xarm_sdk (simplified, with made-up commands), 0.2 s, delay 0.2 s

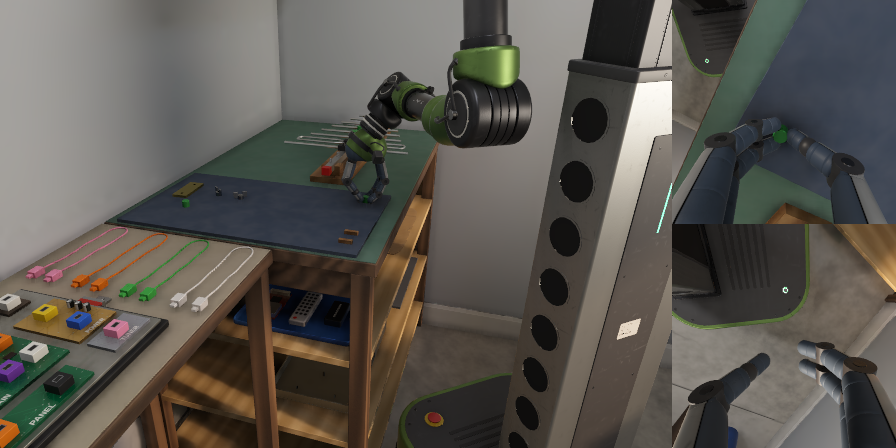R 103 -221 554, 12 0 -99, 99 0 12, 30, tips 0 -24 146, 12 23 147, -12 23 147. L 325 265 825, 0 0 -100, 20 98 1, 5, tips 0 11 145, 12 -12 146, -12 -11 146. Base. Camera -659 724 1260, 84 -33 -42, -37 -93 0
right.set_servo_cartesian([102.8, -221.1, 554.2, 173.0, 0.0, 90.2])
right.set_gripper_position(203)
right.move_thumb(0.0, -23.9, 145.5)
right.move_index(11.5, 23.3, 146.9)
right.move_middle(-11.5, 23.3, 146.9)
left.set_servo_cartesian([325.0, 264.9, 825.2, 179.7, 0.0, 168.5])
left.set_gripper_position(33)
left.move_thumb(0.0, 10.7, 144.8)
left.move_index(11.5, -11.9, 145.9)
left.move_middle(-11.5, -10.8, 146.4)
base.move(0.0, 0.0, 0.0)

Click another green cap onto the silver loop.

right.set_servo_cartesian([102.7, -221.1, 554.2, 173.1, -0.1, 90.2])
right.set_gripper_position(202)
right.move_thumb(0.0, -24.4, 146.2)
left.set_servo_cartesian([329.7, 263.6, 873.7, 179.7, 0.0, 168.5])
left.set_gripper_position(0)
left.move_thumb(0.0, 3.8, 142.1)
left.move_index(11.5, -6.4, 143.6)
left.move_middle(-11.5, -4.7, 144.2)
